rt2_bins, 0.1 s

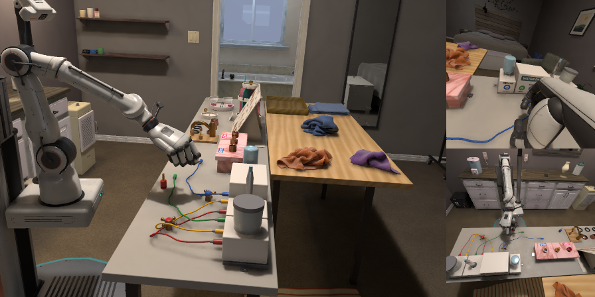R 545 -22 107, 29 22 -93, 79 -60 10, 15, tips 24 41 154, 24 92 156, 9 62 105, -14 57 94, -30 55 84. Base. Camera 547 -1403 672, 9 94 -34, 100 -8 4

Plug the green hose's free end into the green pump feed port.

0 124 132 126 128 129 137 228 128 128 128 128 128 128 128 128 128 128 128 128 128 128 128 128 128 128
